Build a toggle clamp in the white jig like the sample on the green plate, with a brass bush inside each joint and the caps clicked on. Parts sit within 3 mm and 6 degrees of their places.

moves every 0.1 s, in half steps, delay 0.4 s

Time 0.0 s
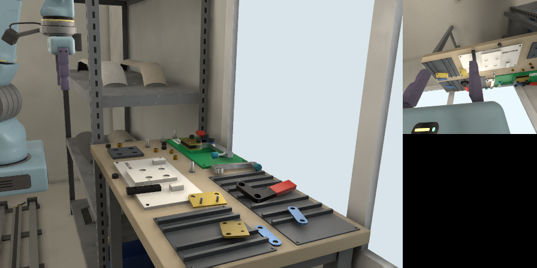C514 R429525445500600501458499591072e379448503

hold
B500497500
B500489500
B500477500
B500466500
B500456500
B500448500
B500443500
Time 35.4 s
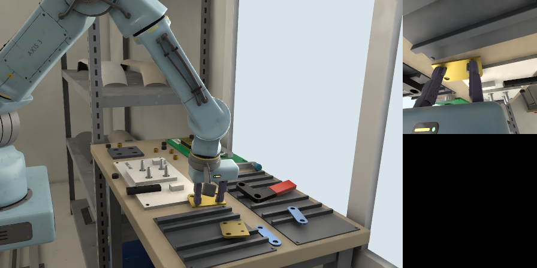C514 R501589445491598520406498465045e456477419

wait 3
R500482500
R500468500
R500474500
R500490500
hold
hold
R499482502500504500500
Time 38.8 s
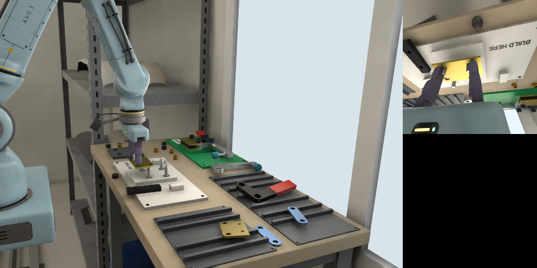C514 R456578485500600500457500590045e423455468

R500522500500500500500
R500524500
R500524500
R500516500
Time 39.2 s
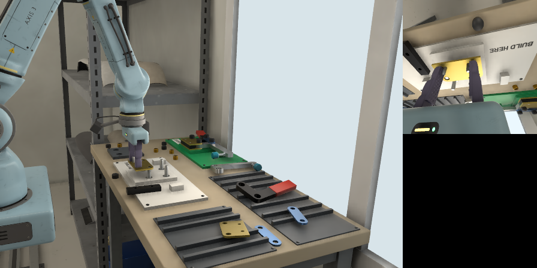C514 R456580485500600499456501590045e425456470

R500508500
hold
hold
R500502500500500500510
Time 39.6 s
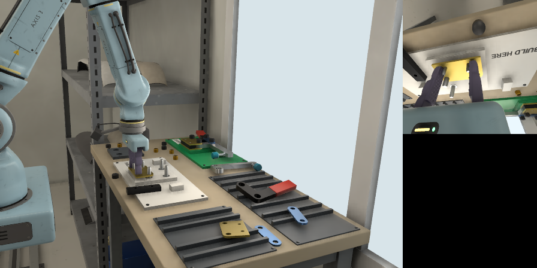C514 R456585485500600499457501590045e429459472

R500502500500500500508
hold
hold
hold
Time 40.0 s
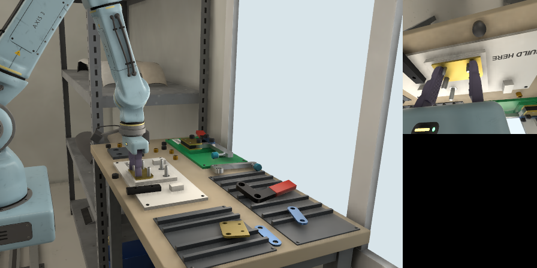C514 R456586485500600499457501590045e429459472

hold
R499484502
R502468501500498500500
R525460485500488500500
R556464467500476500478
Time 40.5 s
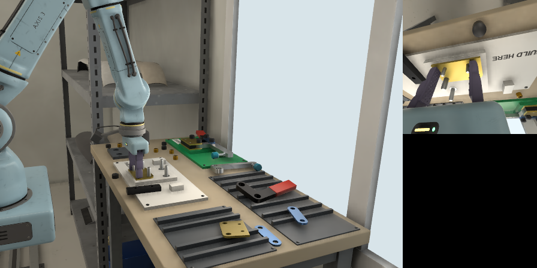C514 R456586485500600499457501590053e429459472

R585478447500466500500
R603490436500460500500
R612498430500460500500
R610500430499460498500
